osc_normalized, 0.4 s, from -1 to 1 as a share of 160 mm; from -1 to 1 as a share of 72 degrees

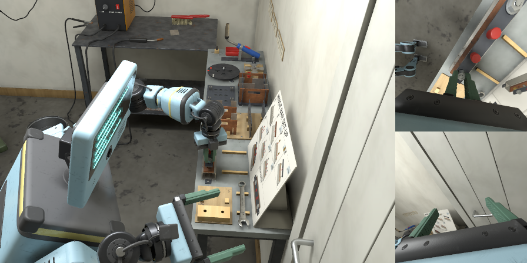R 413 -341 1260, 99 8 -7, 5 -96 -29, 110. L 591 197 909, 0 0 -100, 100 -3 0, 16. Base. Camera 212 -747 1827, 26 75 -61, 95 -32 1

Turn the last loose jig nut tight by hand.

[0.000, 0.000, 0.000, 0.000, 0.000, 0.000, -1.00, 0.000, 0.000, 0.000, 0.000, 0.001, -0.319, 1.00, 0.000, 0.000, 0.000]
